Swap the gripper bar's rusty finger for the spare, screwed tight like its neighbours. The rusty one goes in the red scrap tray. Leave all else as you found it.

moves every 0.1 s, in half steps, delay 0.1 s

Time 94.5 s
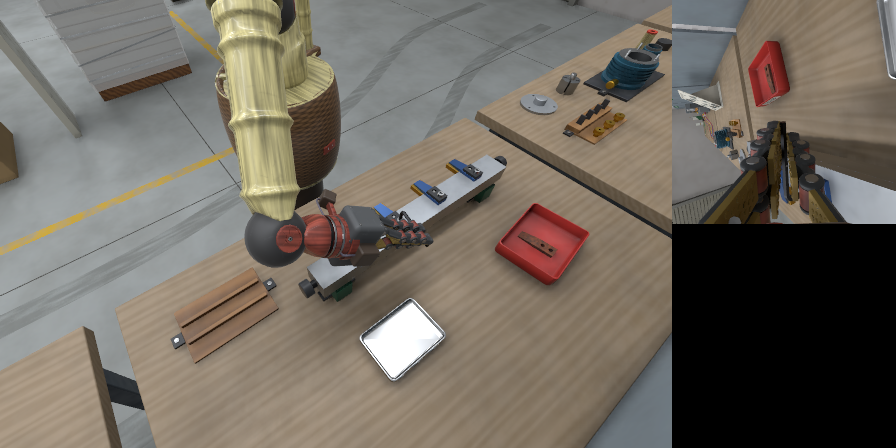C553 R534619331580550534454587480005e467521390

R507482507499490499500
R503468506
R500464506499500499500
R500474506
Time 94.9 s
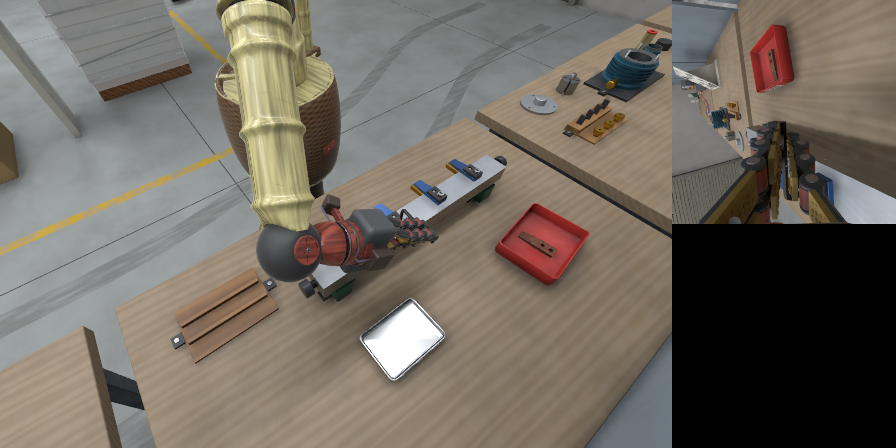C553 R536617331576550542456587476005e470522388

hold
hold
hold
hold
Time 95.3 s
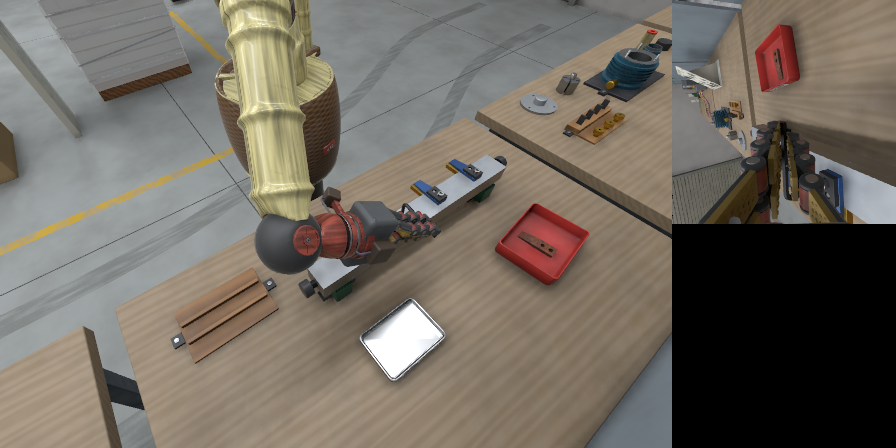C553 R536614332576550542456586475005e470521389

hold
R499494504
R497494503
R497494503
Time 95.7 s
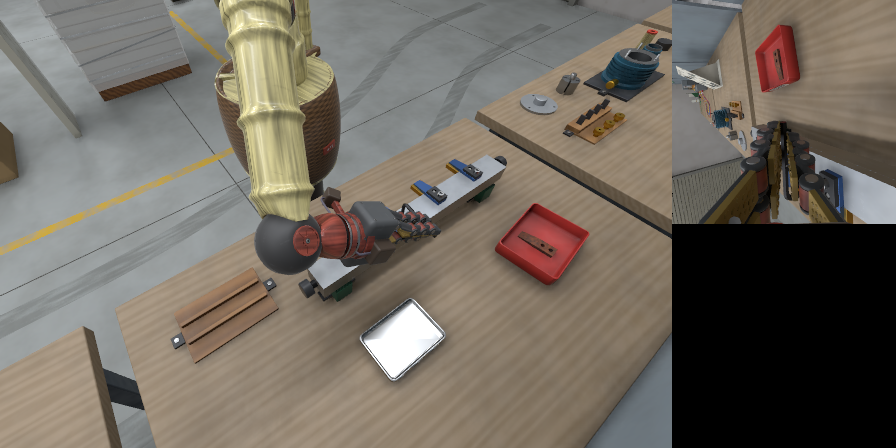C553 R536614332576550542456587475005e470521389

hold
hold
hold
R479492499507506507500
R453490495516512515500
